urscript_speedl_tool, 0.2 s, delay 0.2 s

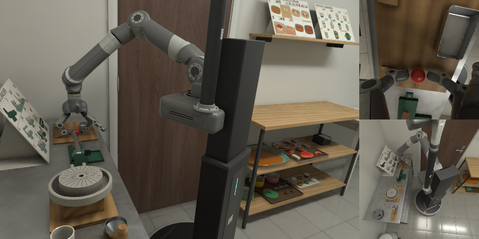R -472 506 1158, 0 100 0, 84 0 54, 38, tips 0 -34 158, 30 124 157, 0 27 160, -30 125 157. Base. Camera 529, 3 32 95, 100 -8 0

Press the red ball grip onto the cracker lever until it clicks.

speedl(in_tool([0.000, 0.000, 0.000, 0.00, 0.00, 0.00]), a=5)
rq_move(229)
set_thumb([0.000, 0.005, 0.000])
set_index([0.000, 0.000, 0.000])
set_middle([0.000, -0.014, 0.000])
set_ring([0.000, 0.000, 0.000])
set_base([0.000, 0.000, 0.00])
